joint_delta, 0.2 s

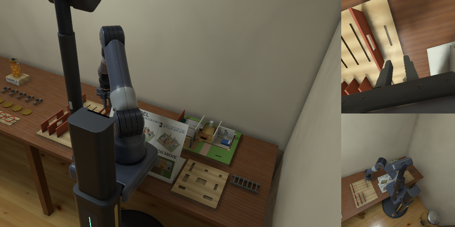R joints -47 49 88 0 43 46, 376 337 124, 0 -1 -100, 1 -100 1, 26. Torso joints 591. Base. Camera -732 -497 1062, 76 30 -57, 42 -90 8

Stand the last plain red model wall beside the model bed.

R435505489505506561500 B500500500
